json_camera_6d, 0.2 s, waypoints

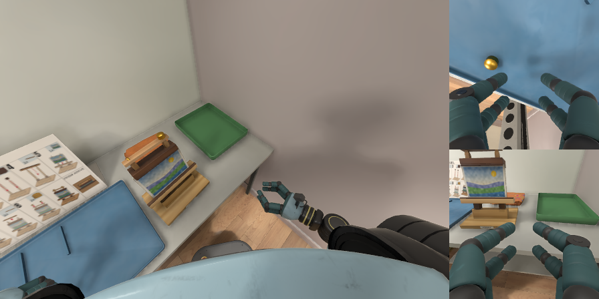R 141 153 546, -78 -35 52, 60 -64 47, 22, tips 19 -19 131, 19 19 131, -19 19 131, -19 -19 131. L -506 436 426, 23 57 79, 17 -82 54, 43, tips 18 29 131, 19 -30 131, -19 -29 131, -19 29 131. Base. Camera 697, 0 -59 -81
{"right": {"position": [0.141, 0.153, 0.546], "rotation": [-0.168, -0.684, -0.710, 0.605, -0.640, 0.474], "gripper": 0.022, "thumb": [0.019, -0.019, 0.131], "index": [0.019, 0.019, 0.131], "middle": [-0.019, 0.019, 0.131], "ring": [-0.019, -0.019, 0.131]}, "left": {"position": [-0.506, 0.436, 0.426], "rotation": [-0.957, -0.011, 0.291, 0.174, -0.823, 0.540], "gripper": 0.043, "thumb": [0.018, 0.029, 0.131], "index": [0.019, -0.030, 0.131], "middle": [-0.019, -0.029, 0.131], "ring": [-0.019, 0.029, 0.131]}, "base": [0.000, 0.000, 0.000]}

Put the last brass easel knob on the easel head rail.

{"right": {"position": [0.141, 0.153, 0.546], "rotation": [-0.168, -0.685, -0.709, 0.605, -0.640, 0.474], "gripper": 0.022, "thumb": [0.019, -0.019, 0.131], "index": [0.019, 0.019, 0.132], "middle": [-0.019, 0.019, 0.131], "ring": [-0.019, -0.019, 0.131]}, "left": {"position": [-0.505, 0.489, 0.414], "rotation": [-0.983, 0.113, 0.143, -0.007, -0.809, 0.588], "gripper": 0.043, "thumb": [0.018, 0.029, 0.131], "index": [0.019, -0.030, 0.131], "middle": [-0.019, -0.029, 0.131], "ring": [-0.019, 0.028, 0.130]}, "base": [0.000, 0.000, 0.000]}
